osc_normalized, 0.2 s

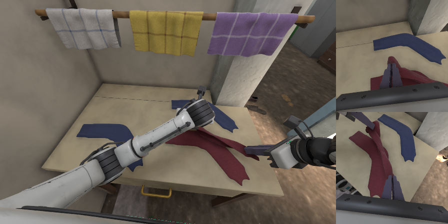R 394 -291 867, 40 24 -88, 51 -86 0, 4. L 527 -58 866, 57 0 -82, -1 -100 0, 4. Base. Head 6 49. Camera 148 8 1338, 66 7 -75, 10 -100 0

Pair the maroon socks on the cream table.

[0.000, -0.022, -0.038, 0.001, 0.000, 0.010, 0.94, 0.004, -0.036, -0.032, 0.000, 0.000, 0.000, 0.93, 0.000, 0.000, 0.000, 0.000, 0.000]
